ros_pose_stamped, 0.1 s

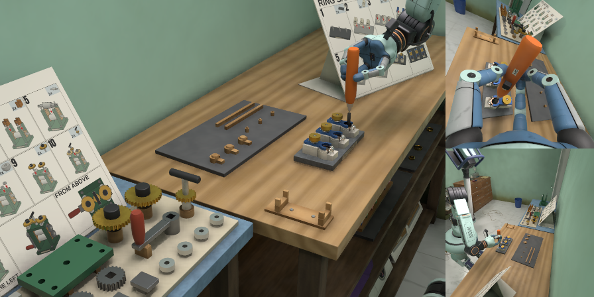R 376 -17 166, 33 91 -26, 94 -34 -2, 12, tips 0 -31 146, 6 3 143, -4 4 145. Base. Camera -14 1125 584, 48 -75 -46, -85 -53 -2
pose: {position: {x: 0.3759, y: -0.0174, z: 0.1656}, orientation: {x: -0.655, y: -0.450, z: -0.492, w: 0.354}}
gripper: {position: 0.0123}
thumb: {thumb_x: 0.0000, thumb_y: -0.0307, thumb_z: 0.1457}
index: {index_x: 0.0057, index_y: 0.0033, index_z: 0.1431}
middle: {middle_x: -0.0037, middle_y: 0.0037, middle_z: 0.1446}
base: {forward: 0.0000, left: 0.0000, turn_left: 0.000}

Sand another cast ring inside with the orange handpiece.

pose: {position: {x: 0.3757, y: -0.0183, z: 0.1653}, orientation: {x: -0.656, y: -0.453, z: -0.492, w: 0.351}}
gripper: {position: 0.0265}
thumb: {thumb_x: 0.0000, thumb_y: 0.0020, thumb_z: 0.1292}
index: {index_x: -0.0248, index_y: -0.0149, index_z: 0.1134}
middle: {middle_x: 0.0288, middle_y: -0.0164, middle_z: 0.1100}
base: {forward: 0.0000, left: 0.0001, turn_left: 0.000}
